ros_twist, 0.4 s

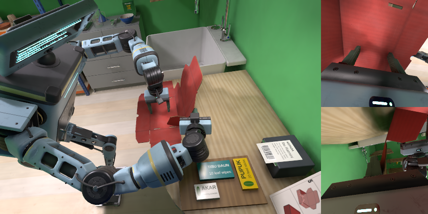R 680 -117 911, 14 96 -25, -99 14 -3, 0. L 525 12 815, 0 -1 -100, -100 2 0, 78. Base. Camera 597 -631 1460, -7 72 -69, 99 -3 -14

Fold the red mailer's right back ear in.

right_twist: {linear: {x: 0.109, y: 0.001, z: -0.132}, angular: {x: -0.16, y: -0.07, z: -0.27}}
right_gripper: {position: 0.000}
left_twist: {linear: {x: 0.000, y: 0.000, z: 0.000}, angular: {x: 0.00, y: 0.00, z: 0.00}}
left_gripper: {position: 0.080}
cmd_vel: {linear: {x: 0.000, y: 0.000}, angular: {z: 0.000}}
